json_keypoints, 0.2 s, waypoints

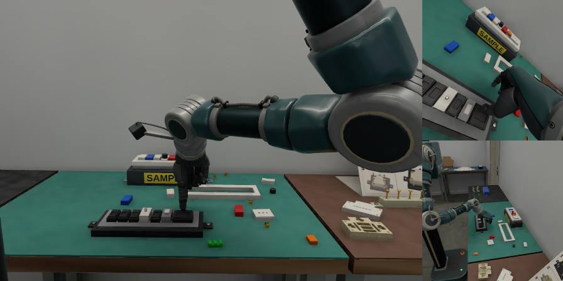R 414 -126 44, -2 1 -100, 100 1 -2, 29, tips 16 17 125, 15 79 125, 6 43 74, -10 40 66, -21 39 60. Base. Camera -224 -176 309, 98 -1 -19, -1 -100 2
{"arm": {"points": [416.7, -127.3, 164.4, 389.6, -126.5, 45.0, 438.5, -125.9, 43.9], "thumb": [15.8, 17.0, 125.1], "index": [14.6, 78.6, 125.5], "middle": [6.3, 43.4, 74.2], "ring": [-9.7, 40.3, 65.7], "little": [-21.1, 38.8, 59.9]}, "base": [0.0, 0.0, 0.000]}

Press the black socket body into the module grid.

{"arm": {"points": [414.3, -127.3, 169.3, 388.4, -126.8, 49.5, 438.9, -126.3, 49.2], "thumb": [15.8, 15.6, 125.1], "index": [14.7, 79.1, 125.5], "middle": [6.4, 43.6, 73.8], "ring": [-9.8, 40.3, 65.5], "little": [-20.8, 38.7, 59.8]}, "base": [-0.1, 0.0, 0.000]}
